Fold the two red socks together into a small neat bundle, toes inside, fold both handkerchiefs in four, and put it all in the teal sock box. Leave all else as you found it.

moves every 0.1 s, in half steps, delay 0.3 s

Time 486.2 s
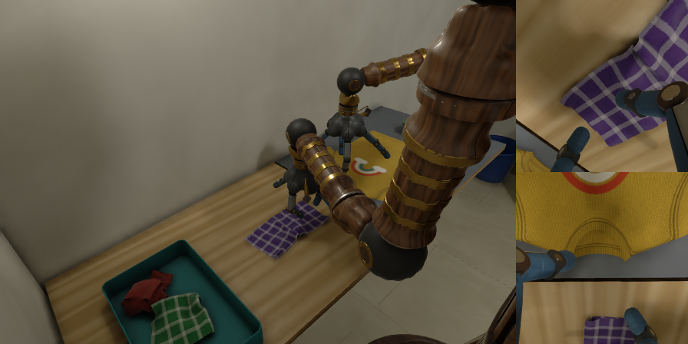C535 R561663499499600501489501401088t500447679i646500657m500554679r354500657e663568498 L523678454508599507425510434050t500535679i646500657m500465679r354500658e548612349

L469494488494500506500
L486496494
hold
hold
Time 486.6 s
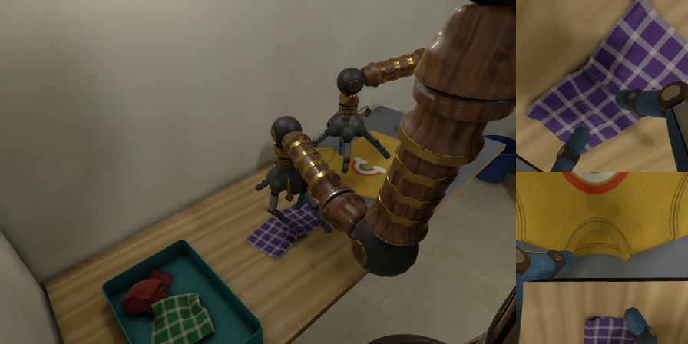C535 R561663499499600501489501401088t500447679i646500657m500554679r354500657e663568498 L510676450501600500426501433050t500535679i646500657m500465679r354500658e545611351

L499510499
L497524500
L494540503
L494552503
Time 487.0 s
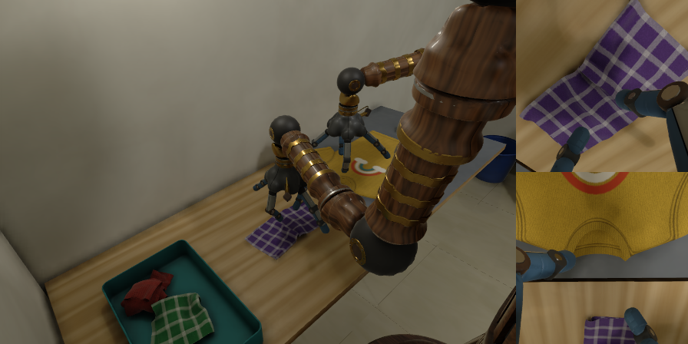C535 R561663499499600501489501401088t500447679i646500657m500554679r354500657e663568498 L509676449500600500426500433050t500535679i646500657m500465679r354500658e544611351

L496548501
L500536500501500501500
L500522500
L500512497
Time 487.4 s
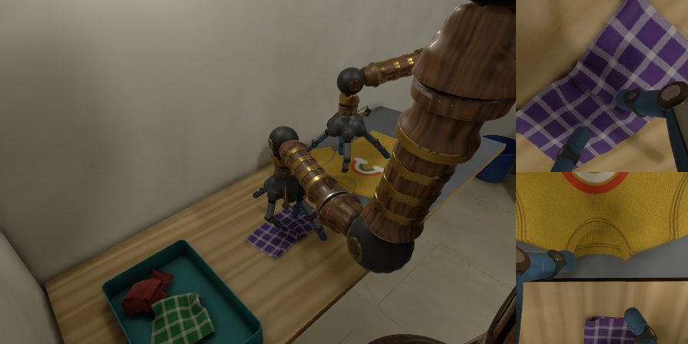C535 R561663499499600501489501401088t500447679i646500657m500554679r354500657e663568498 L507685450500600499426500433050t500535679i646500657m500465679r354500658e543611352

hold
hold
hold
Lt500495500m500505500
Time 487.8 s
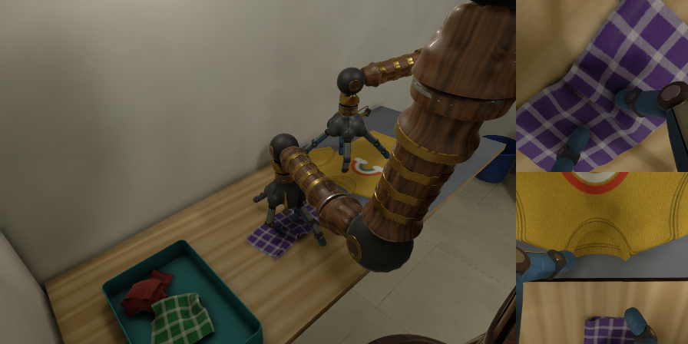C535 R561663499499600501489501401088t500447679i646500657m500554679r354500657e663568498 L507690451500600500426500433050t500535679i646500657m501465679r354500658e543611353

L499502499
Lt500495500m500505500
L502500496t500495500m499505500
Lt500496500m499504500
Lt500495500m500505500
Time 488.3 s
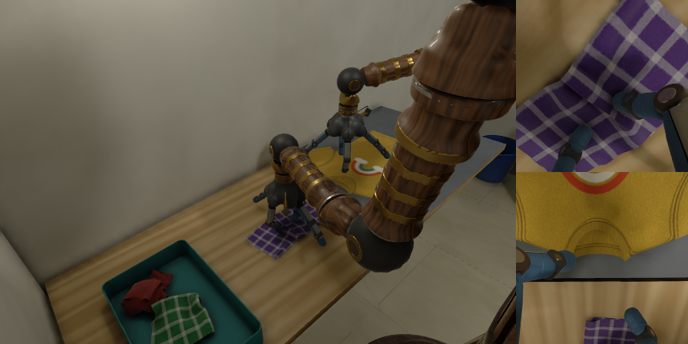C535 R561663499499600501489501401088t500447679i646500657m500554679r354500657e663568498 L507690451500600500426500433041t500530679i646500657m501470679r354500658e543611353

Lt500496500m500505500
Lt500496500m500505500
Lt500495500m500505500
Lm500505500
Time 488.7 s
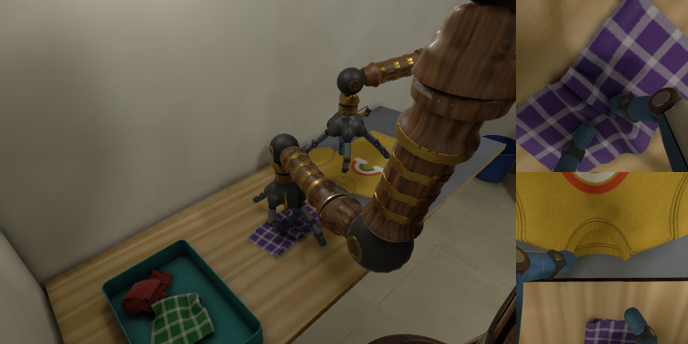C535 R561663499499600501489501401088t500447679i646500657m500554679r354500657e663568498 L507690451500600500426500433031t500525679i646500657m500475679r354500658e543611353

Lt500495500m500505500
Lt500495500m500505500
Lt500495500m500505500
Lt500495500m500505500
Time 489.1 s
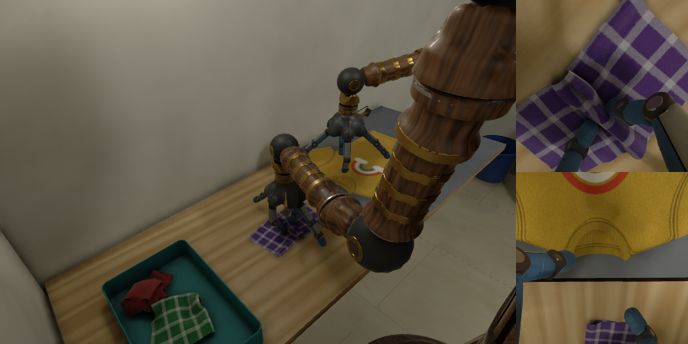C535 R561663499499600501489501401088t500447679i646500657m500554679r354500657e663568498 L507690451500600500426500433020t500520679i646500657m500480679r354500658e543611353

Lt500495500m500505500
Lt500495500m500505500
Lt500495500m500505500
L500500497t500495500m500505500
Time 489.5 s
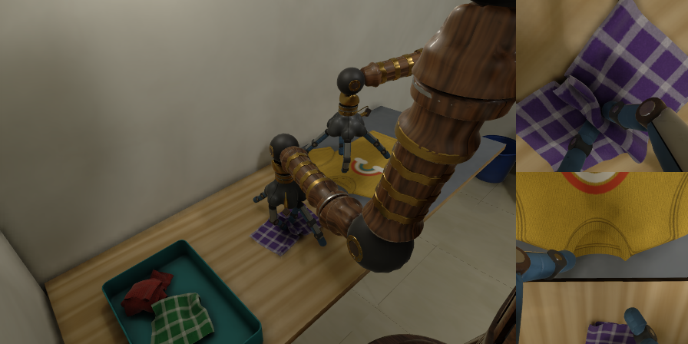C535 R561663499499600501489501401088t500447679i646500657m500554679r354500657e663568498 L507690451500600500426500433008t500513679i646500657m500486679r354500658e543611353

Lt500494499m500507501
Lt500496499m500504498
Lt500483490i498500502m500522486r502500502
Lt500471481i496500504m500537471r506500505
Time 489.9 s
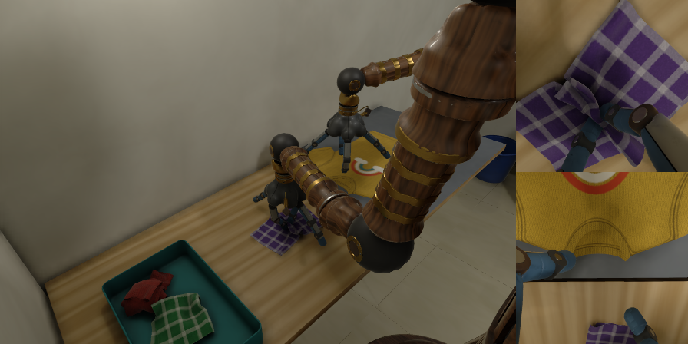C535 R561663499499600501489501401088t500447679i646500657m500554679r354500657e663568498 L507689451500600500426500433001t500510680i646500657m500489680r354500658e543611353

Lt500464473i493500506m500548458r509500508
Li492500506r508500507
L499502496i492500506r508500506
L499498496i492500506r508500506
